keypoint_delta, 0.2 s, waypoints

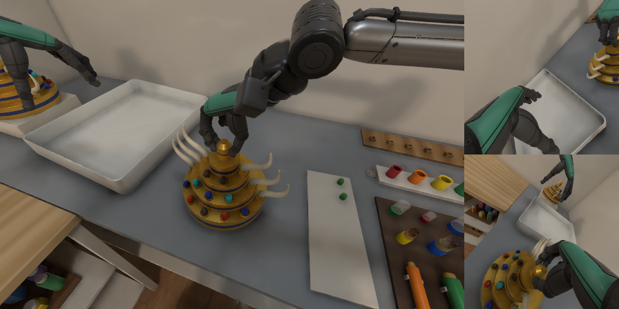R -12 249 264, -1 100 1, -85 -1 53, 21, tips 16 28 124, 24 64 125, 6 65 124, -10 40 60, -21 40 54. L -326 182 347, 0 100 0, -57 0 -82, 96, tips 15 12 123, 21 -106 124, 4 -106 125, -13 -107 122, -28 -104 102. Base. Head -3 31. Camera 406, 1 71 70, 100 -1 0

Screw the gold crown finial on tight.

R498506502487500502518501494t502529489i498487496m499487495r500501497l500501498 L499501501501500500501500500 B500500500
